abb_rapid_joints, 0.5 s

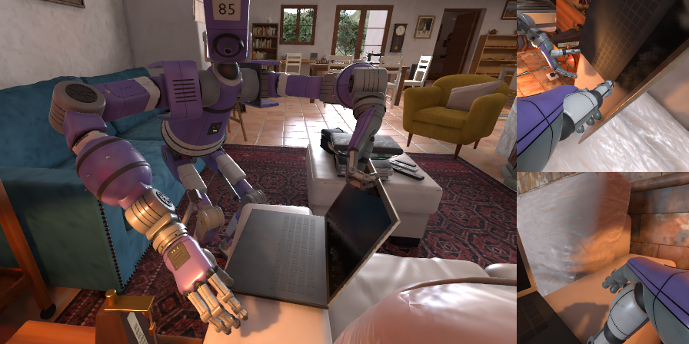R joints -40 114 48 88 144 12 -2, 685 -351 220, 43 48 -76, 89 -38 26, 92, tips 15 -6 125, 21 101 126, 4 101 125, -12 102 121. L joints 133 13 -79 61 84 -54 -98, 778 -39 399, 88 -6 -48, 33 80 51, 0, tips 64 -96 80, 22 -81 105, 5 -84 111, -13 -78 106. Torso joints 155. Camera 981 -541 624, -70 58 -41, 63 77 1
T_ROB_R: MoveAbsJ [-40.4,114.4,48.0,87.9,143.7,11.6,-1.9], vmax, fine, tool0;
T_ROB_R: g_MoveTo 91.6;
T_ROB_R: Set_thumb [14.7,-5.5,124.9];
T_ROB_R: Set_index [21.3,101.0,125.5];
T_ROB_R: Set_middle [3.9,101.2,125.1];
T_ROB_R: Set_ring [-12.2,101.5,121.3];
T_ROB_L: MoveAbsJ [133.0,12.9,-78.6,60.5,84.1,-53.8,-98.3], vmax, fine, tool0;
T_ROB_L: g_MoveTo 0.0;
T_ROB_L: Set_thumb [64.4,-95.5,80.0];
T_ROB_L: Set_index [22.5,-80.8,104.8];
T_ROB_L: Set_middle [5.0,-84.5,110.8];
T_ROB_L: Set_ring [-13.1,-78.3,105.6];
Set_torso [155.1];

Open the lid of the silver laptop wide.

T_ROB_R: MoveAbsJ [-43.3,114.2,50.2,87.6,141.1,12.9,-1.5], vmax, fine, tool0;
T_ROB_R: g_MoveTo 88.8;
T_ROB_R: Set_thumb [0.0,-3.1,123.1];
T_ROB_R: Set_index [21.4,101.1,125.5];
T_ROB_R: Set_middle [3.8,100.7,125.2];
T_ROB_R: Set_ring [-12.2,101.0,121.4];
T_ROB_L: MoveAbsJ [132.3,12.0,-77.6,56.2,85.5,-53.7,-102.8], vmax, fine, tool0;
T_ROB_L: Set_thumb [64.2,-95.9,79.9];
T_ROB_L: Set_index [23.4,-80.1,105.1];
T_ROB_L: Set_middle [5.0,-84.3,110.8];
T_ROB_L: Set_ring [-13.2,-78.8,106.3];
